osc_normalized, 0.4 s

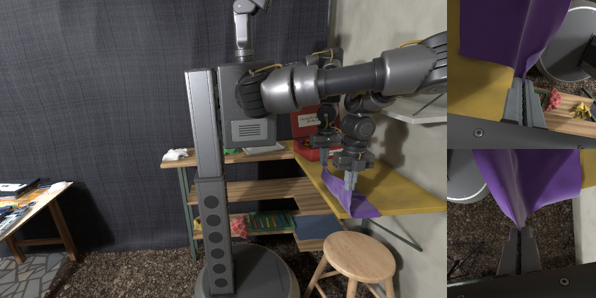R 370 -213 120, 0 0 -100, 100 2 0, 3. L 363 -2 119, 0 0 -100, -100 -3 0, 2. Base. Camera -5 -902 548, -5 93 -36, 100 2 -8

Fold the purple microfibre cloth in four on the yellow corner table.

[0.146, 0.006, -0.093, 0.000, 0.000, -0.015, 0.96, 0.163, 0.008, -0.089, -0.002, 0.000, -0.023, 0.94, 0.000, 0.000, 0.000]
